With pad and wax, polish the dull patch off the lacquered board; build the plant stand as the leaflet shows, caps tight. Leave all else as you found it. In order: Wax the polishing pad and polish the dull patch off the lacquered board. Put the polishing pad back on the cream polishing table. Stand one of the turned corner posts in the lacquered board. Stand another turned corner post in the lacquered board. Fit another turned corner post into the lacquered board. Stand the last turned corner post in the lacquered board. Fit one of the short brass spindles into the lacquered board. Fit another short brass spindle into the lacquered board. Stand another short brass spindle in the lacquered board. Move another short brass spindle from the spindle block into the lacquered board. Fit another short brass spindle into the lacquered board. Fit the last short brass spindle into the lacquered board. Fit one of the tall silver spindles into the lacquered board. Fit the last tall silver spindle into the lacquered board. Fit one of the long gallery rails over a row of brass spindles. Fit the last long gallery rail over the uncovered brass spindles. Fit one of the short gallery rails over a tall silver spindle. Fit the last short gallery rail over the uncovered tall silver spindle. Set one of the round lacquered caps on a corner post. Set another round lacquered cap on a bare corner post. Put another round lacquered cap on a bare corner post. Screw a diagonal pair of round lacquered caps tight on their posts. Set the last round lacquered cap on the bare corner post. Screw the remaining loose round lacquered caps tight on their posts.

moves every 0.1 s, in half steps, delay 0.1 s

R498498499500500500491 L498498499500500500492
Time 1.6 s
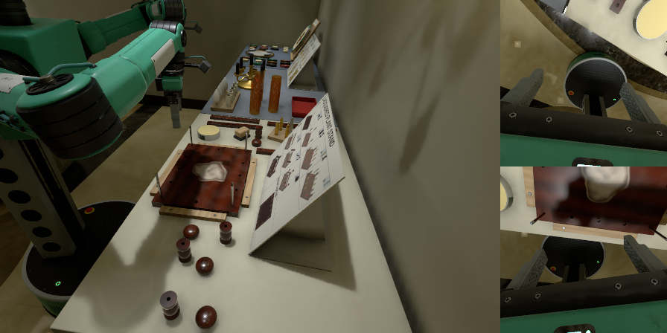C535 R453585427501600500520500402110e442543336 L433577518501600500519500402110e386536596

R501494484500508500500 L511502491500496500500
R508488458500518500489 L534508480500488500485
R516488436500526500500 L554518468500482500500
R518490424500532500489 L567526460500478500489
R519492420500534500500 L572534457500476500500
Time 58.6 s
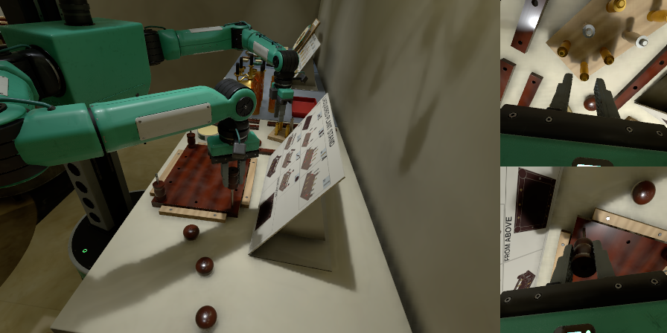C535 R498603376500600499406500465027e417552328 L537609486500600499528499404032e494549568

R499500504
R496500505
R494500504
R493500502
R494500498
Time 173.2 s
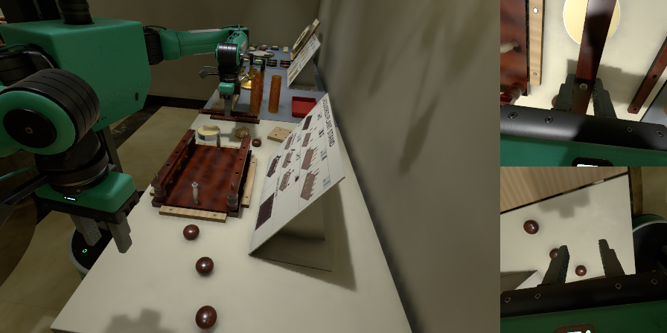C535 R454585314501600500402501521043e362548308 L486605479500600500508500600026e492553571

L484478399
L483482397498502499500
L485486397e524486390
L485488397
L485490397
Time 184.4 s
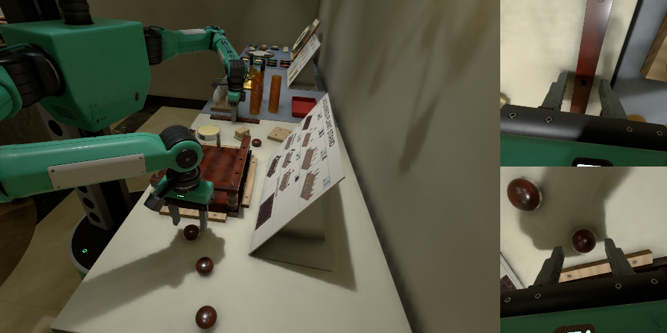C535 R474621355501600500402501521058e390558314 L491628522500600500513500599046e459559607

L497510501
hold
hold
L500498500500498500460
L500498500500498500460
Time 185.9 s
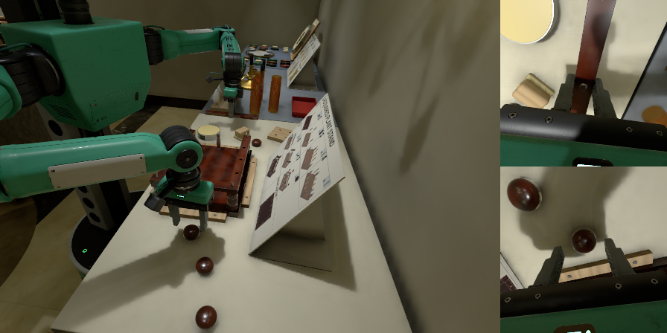C535 R474621355500600500402500521058e390558314 L488616503500600500512500599026e474557596

R496498501 L481462402
L484464401e568482403
L484466401e560476400
L484468401
L484472401
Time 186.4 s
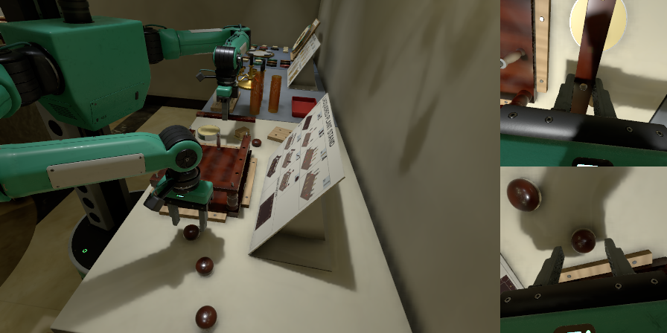C535 R474621355501600500402501521058e390557313 L484607476500600500512500599026e493552570

L484474406
L485478414
L488484426
L489492439e513492432
R499498502 L493498466e506492464
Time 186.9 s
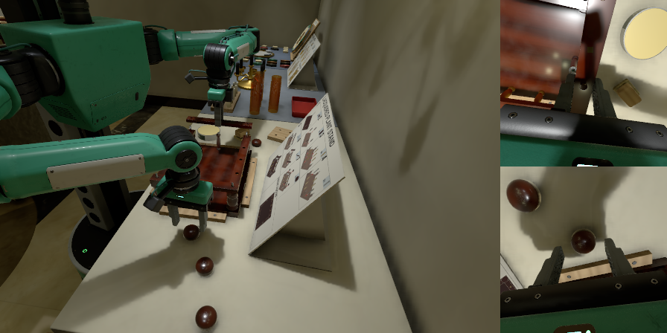C535 R474621355501600500402501521058e390558313 L481602452500600500512500599026e502549543

Le501496490
hold
hold
hold
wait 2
L499500504
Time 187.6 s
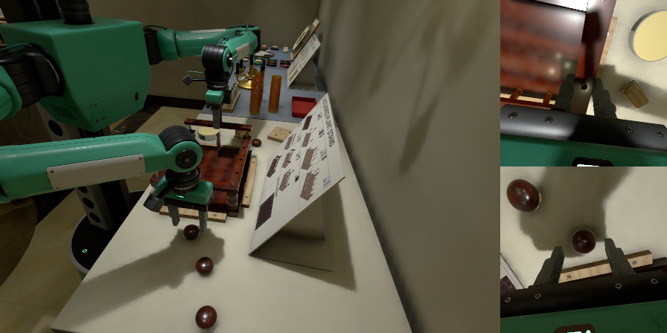C535 R474621355501600500402501521058e390558313 L481602449500600500512500599026e502548539

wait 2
L499498502
hold
L499500502
L499504504
L499506504
L499508504
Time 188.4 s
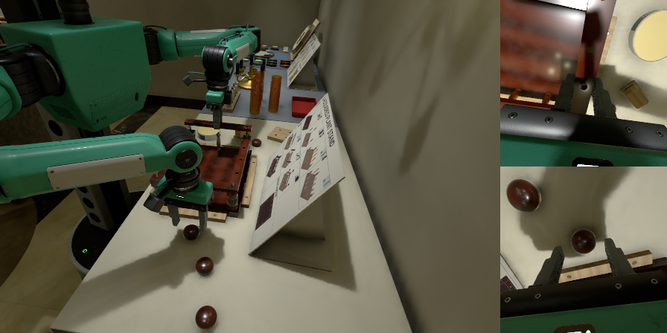C535 R474621355501600500402501521058e390558313 L481602450500600500512500599026e502548539

L499510502
L499510502
L499512502
L497516501
L497516501
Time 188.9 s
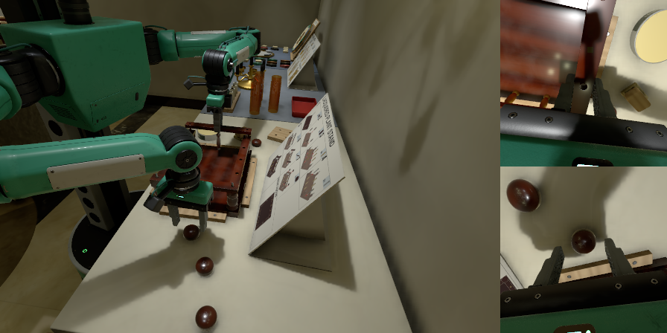C535 R474621355501600500402501521058e390558313 L481606450500600500512500599026e503550539

hold
hold
hold
hold
R499522502 L499504502
R497544501 L499508502
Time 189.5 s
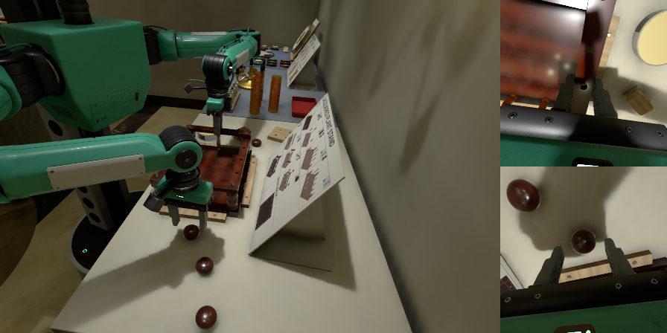C535 R474621355501600500402501521058e390558313 L481608450500600500512500599026e503551539

R497540501 L499508502
R497522501500500500460 L499506502500500500514
R499508502500500500460
R499502502500500500460
R499500502500500500490
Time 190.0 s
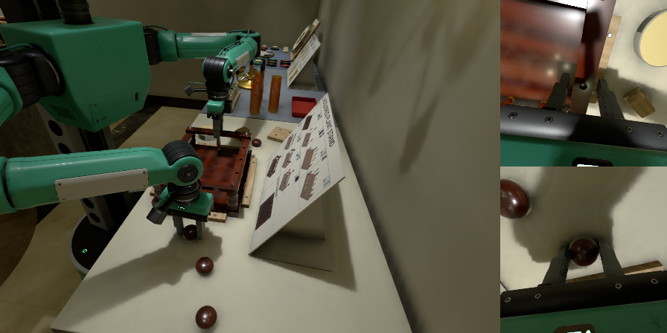C535 R474629355500600500402500521038e390561314 L481610450500600500512500599040e503553539

R497500501500500500490
R497500501500500500490
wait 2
L499494502500498500500
L501470503500494500500
R497494501 L503448503500484500503
R497472503 L512456508501458498500
R497442508 L523478514500432500504
